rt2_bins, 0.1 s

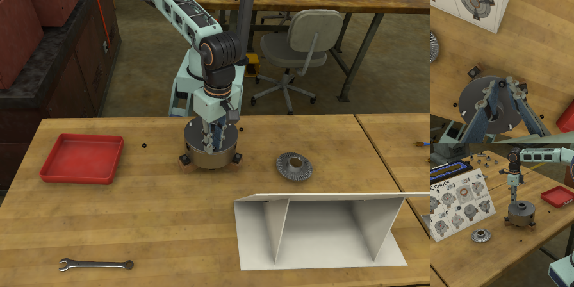R 536 115 1002, 0 0 -100, 76 -65 0, 20. Base. Camera 1079 175 1583, -68 -7 -73, -16 99 6

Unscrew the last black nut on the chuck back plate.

0 128 128 128 127 127 88 217 128 128 128
